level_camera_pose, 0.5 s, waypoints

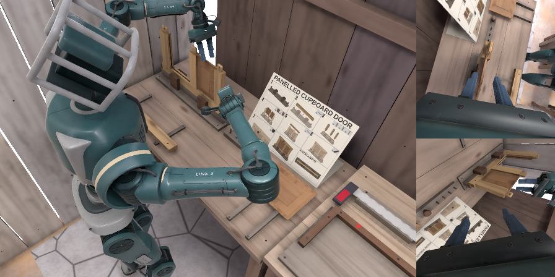R 84 823 902, 4 58 81, -46 -71 53, 73. L 4 841 1189, 22 91 -36, -74 -9 -66, 35. Base. Camera 1170, 1 75 66, 100 -1 0
R521706476504558581454429553073 L501710547522591464426491434035 B500500500

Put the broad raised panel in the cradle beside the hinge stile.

L493699540522590463426491434035
